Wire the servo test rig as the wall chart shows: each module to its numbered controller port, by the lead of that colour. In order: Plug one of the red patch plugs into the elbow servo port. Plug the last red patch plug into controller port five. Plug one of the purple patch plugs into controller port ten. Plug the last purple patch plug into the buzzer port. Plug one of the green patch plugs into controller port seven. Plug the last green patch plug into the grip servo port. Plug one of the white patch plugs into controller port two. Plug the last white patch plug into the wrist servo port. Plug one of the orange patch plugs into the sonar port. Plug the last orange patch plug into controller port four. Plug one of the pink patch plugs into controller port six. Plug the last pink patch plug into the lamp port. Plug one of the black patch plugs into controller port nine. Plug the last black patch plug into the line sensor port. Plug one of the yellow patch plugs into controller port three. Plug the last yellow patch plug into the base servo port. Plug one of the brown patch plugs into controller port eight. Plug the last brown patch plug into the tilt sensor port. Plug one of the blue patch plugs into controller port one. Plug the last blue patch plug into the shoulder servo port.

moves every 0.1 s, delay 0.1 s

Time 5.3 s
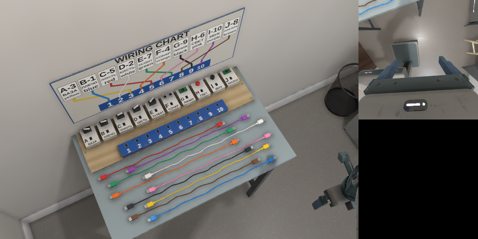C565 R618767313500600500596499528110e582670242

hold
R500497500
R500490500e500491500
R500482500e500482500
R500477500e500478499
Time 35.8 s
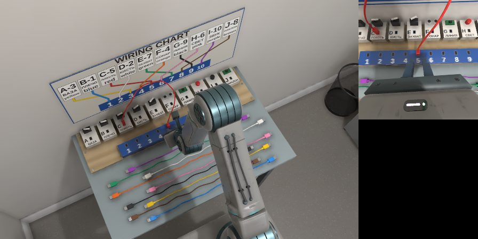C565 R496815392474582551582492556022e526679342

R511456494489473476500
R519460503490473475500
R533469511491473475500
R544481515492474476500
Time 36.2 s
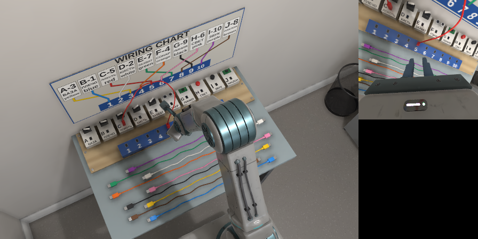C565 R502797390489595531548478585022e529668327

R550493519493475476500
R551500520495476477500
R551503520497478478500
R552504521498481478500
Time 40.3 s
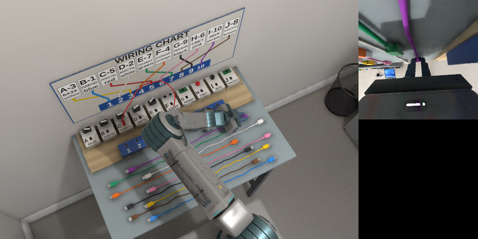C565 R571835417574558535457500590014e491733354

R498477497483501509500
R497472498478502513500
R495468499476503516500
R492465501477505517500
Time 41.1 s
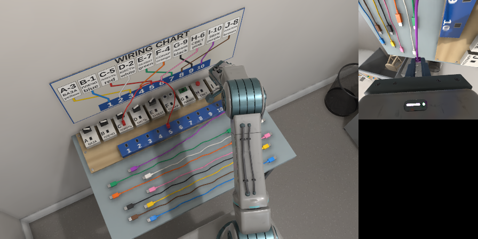C565 R563809418540591487459530586014e546696361

R473475516496506527500
R470481520499505528500
R468488522500505529500
R470504519499504529500
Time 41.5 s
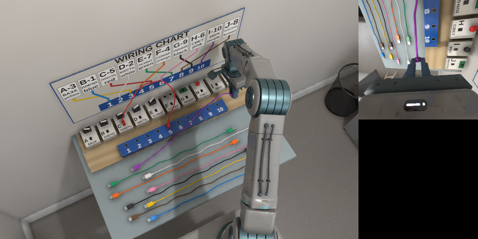C565 R551800426501599483456516588014e561697361

R476518515497503528500
R484529508495502527500
R490533502494501526500
R494532499494501523500
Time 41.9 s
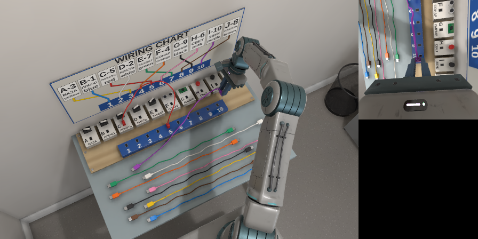C565 R544810430463590477454504589014e575713367

R496528499495501519500
R497522499497500511500
R499515499
R499508499
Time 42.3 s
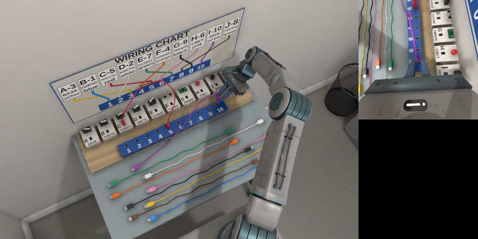C565 R543820429448581473454500589014e581727370

hold
hold
hold
hold
hold
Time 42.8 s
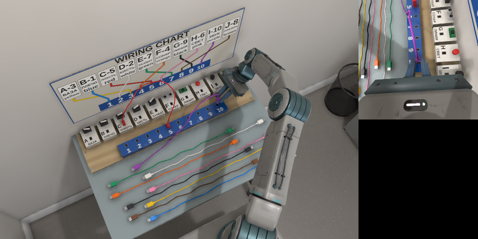C565 R543821429448581473454500589014e581727370

hold
R501503500501501500500
R502507500502502499500
R502509500
R501508500
R500507500
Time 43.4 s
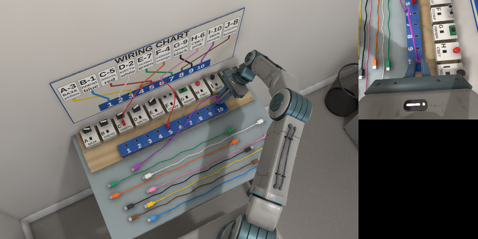C565 R543824429448582475456499590014e582728370

R500505500
R500505500
R500507500
R500509500
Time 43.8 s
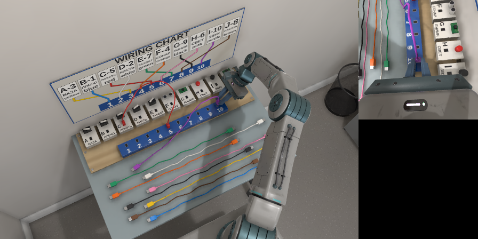C565 R544826429449582475456499590014e581730370

R500511500
R500512500
R500513500
hold
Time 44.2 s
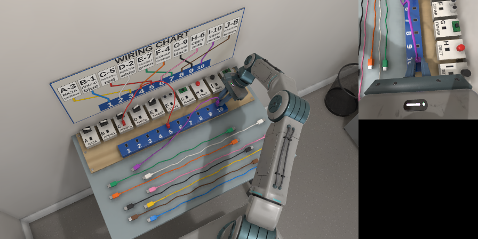C565 R544829429448582475456499590014e582732371

hold
R500503500
R500498500
hold
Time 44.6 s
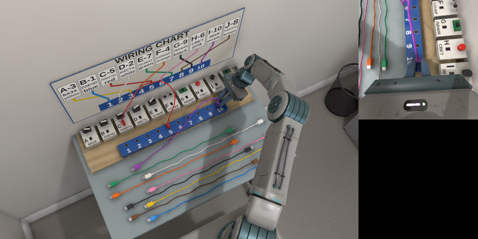C565 R544829429448582475456499590014e582731371

R500497500
hold
hold
R500500500
